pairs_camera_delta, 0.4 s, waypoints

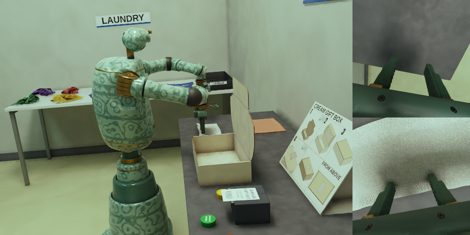R 151 70 1969, 7 96 27, 1 27 -96, 62. L 165 -91 2191, 8 96 27, -100 8 0, 50. Base. Camera 638, -8 -96 -27

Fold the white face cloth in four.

R: position x=+0 y=+3 z=+1 rotation rx=+0.0 ry=+0.0 rz=+0.1 grip=-14 | L: position x=+0 y=+0 z=+0 | base forward=+0 left=+0 turn_left=+0.0
